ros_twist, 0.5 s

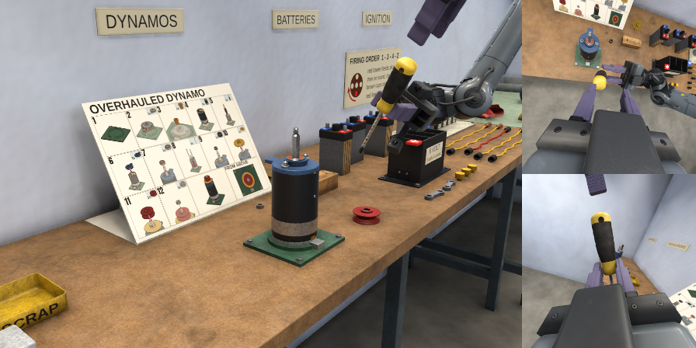R 394 106 283, 12 98 15, 85 -18 50, 26. L 332 131 407, 50 -27 -83, -24 -96 17, 46. Base. Camera 143 942 427, 49 -82 -30, -86 -52 -1

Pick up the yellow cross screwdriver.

right_twist: {linear: {x: 0.000, y: 0.000, z: 0.000}, angular: {x: 0.00, y: 0.00, z: 0.00}}
right_gripper: {position: 0.000}
left_twist: {linear: {x: -0.057, y: 0.030, z: -0.034}, angular: {x: 0.06, y: 0.06, z: -0.08}}
left_gripper: {position: 0.046}
cmd_vel: {linear: {x: 0.000, y: 0.000}, angular: {z: 0.000}}
